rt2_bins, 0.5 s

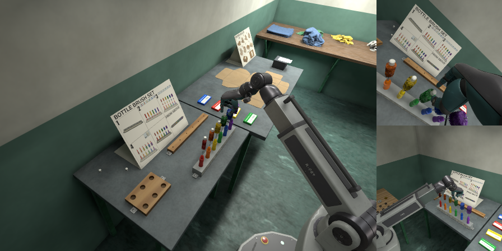R 638 -213 249, 0 0 -100, 100 3 0, 8, tips 15 30 122, 17 69 123, 6 36 87, -9 31 79, -18 32 71. Base. Camera 353 583 874, 39 -64 -66, -82 -57 6

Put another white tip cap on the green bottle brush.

0 128 129 119 128 128 128 231 128 127 128 127 126 128 128 128 128 128 128 128 128 128 128 128 128 128
